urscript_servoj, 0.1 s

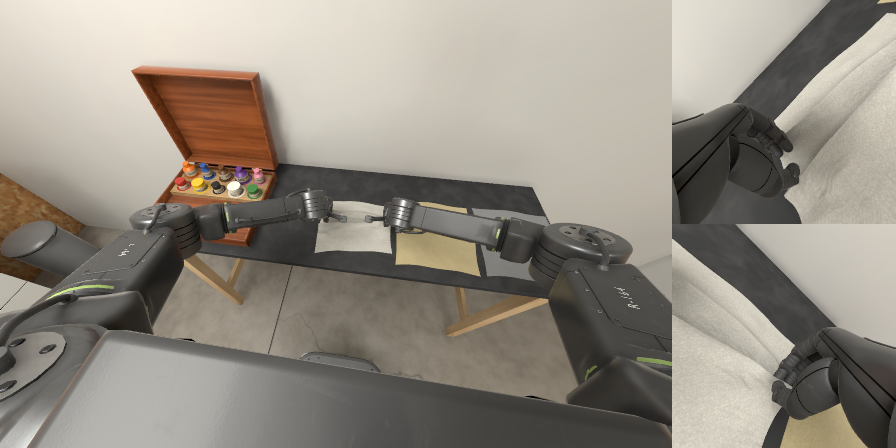R joints 66 29 -99 88 -151 60 -97, 567 -93 872, -1 0 -100, 100 -2 -1, 2, tips 14 37 99, 17 49 102, 3 55 103, -11 56 102, -24 57 91. L joints 57 32 -85 90 25 -61 72, 563 102 872, 0 0 -100, -100 3 0, 16, tips 14 -31 101, 18 -58 104, 3 -60 104, -11 -64 103, -23 -65 92. Torso joints 818. Base. Head 8 55. Camera 126 10 1477, 56 8 -82, 14 -99 0
servoj([1.1568, 0.5092, -1.7221, 1.5395, -2.6269, 1.0419, -1.6932]) # right
rq_move(248) # right
set_thumb([0.014, 0.037, 0.099]) # right
set_index([0.017, 0.049, 0.102]) # right
set_middle([0.003, 0.055, 0.103]) # right
set_ring([-0.011, 0.056, 0.102]) # right
set_little([-0.024, 0.057, 0.091]) # right
servoj([0.9878, 0.5592, -1.4906, 1.5745, 0.4370, -1.0673, 1.2622]) # left
rq_move(205) # left
set_thumb([0.014, -0.031, 0.101]) # left
set_index([0.018, -0.058, 0.104]) # left
set_middle([0.003, -0.060, 0.104]) # left
set_ring([-0.011, -0.064, 0.103]) # left
set_little([-0.023, -0.065, 0.092]) # left
set_torso([0.818])
set_base([0.000, 0.000, 0.0000])
set_head([0.1407, 0.9612])

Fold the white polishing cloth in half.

servoj([1.1780, 0.5135, -1.7144, 1.5496, -2.6001, 1.0538, -1.7111]) # right
rq_move(207) # right
set_thumb([0.012, 0.026, 0.105]) # right
set_index([0.018, 0.053, 0.105]) # right
set_middle([0.003, 0.054, 0.105]) # right
set_ring([-0.011, 0.052, 0.102]) # right
set_little([-0.024, 0.054, 0.091]) # right
servoj([1.0055, 0.5638, -1.4792, 1.5875, 0.4619, -1.0848, 1.2447]) # left
rq_move(186) # left
set_thumb([0.013, -0.024, 0.105]) # left
set_index([0.018, -0.056, 0.106]) # left
set_middle([0.003, -0.058, 0.105]) # left
set_ring([-0.011, -0.059, 0.102]) # left
set_little([-0.023, -0.063, 0.092]) # left
